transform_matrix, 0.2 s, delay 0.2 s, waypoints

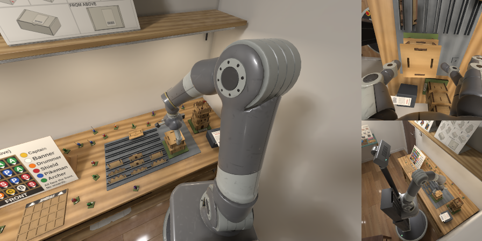R 466 152 985, 1 1 -100, 94 33 1, 102, tips 0 -65 176, 30 120 161, 0 60 178, -30 125 157. Base. Camera 17 150 1646, 64 -5 -77, -8 -100 0
matrix: -0.331 0.943 0.007 0.466 0.943 0.331 0.007 0.152 0.005 0.009 -1.000 0.985; gripper: 0.102; thumb: 0.000 -0.065 0.176; index: 0.030 0.120 0.161; middle: 0.000 0.060 0.178; ring: -0.030 0.125 0.157
base: 0.000 0.000 0.000

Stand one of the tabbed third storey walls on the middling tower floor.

matrix: -0.325 0.946 -0.001 0.467 0.946 0.325 -0.001 0.157 -0.001 -0.001 -1.000 1.005; gripper: 0.098; thumb: 0.000 -0.062 0.176; index: 0.030 0.125 0.157
